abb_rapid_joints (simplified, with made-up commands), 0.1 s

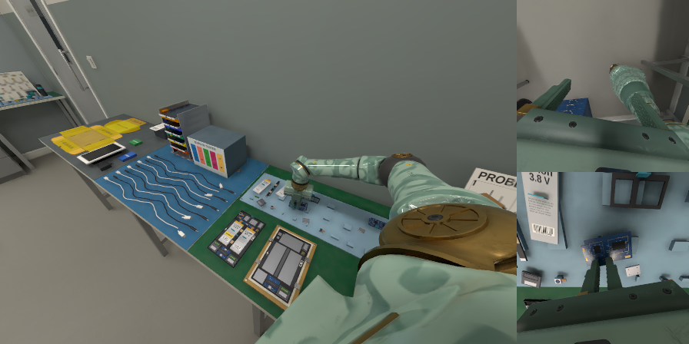R joints 47 69 -70 81 -124 77 46, 394 -497 934, -1 0 -100, -83 -56 1, 13. L joints 83 91 -78 130 128 -112 75, 299 398 1161, 0 0 -100, 0 -100 0, 110. Torso joints 479. Base. Camera 96 -54 1528, 62 -48 -62, -62 -79 0
T_ROB_R: MoveAbsJ [46.7,69.2,-70.1,81.3,-123.8,77.4,45.9], v10, fine, tool0;
T_ROB_R: g_MoveTo 12.9;
T_ROB_L: MoveAbsJ [82.6,91.4,-78.5,129.7,128.0,-111.5,74.7], v10, fine, tool0;
T_ROB_L: g_MoveTo 110.0;
Set_torso [478.6];
Set_base [0.0,0.0,0.0];

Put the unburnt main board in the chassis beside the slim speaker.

T_ROB_R: MoveAbsJ [46.1,72.1,-69.9,90.2,-126.1,78.7,54.0], v400, fine, tool0;
T_ROB_R: g_MoveTo 10.0;
Set_base [-0.2,0.0,0.0];
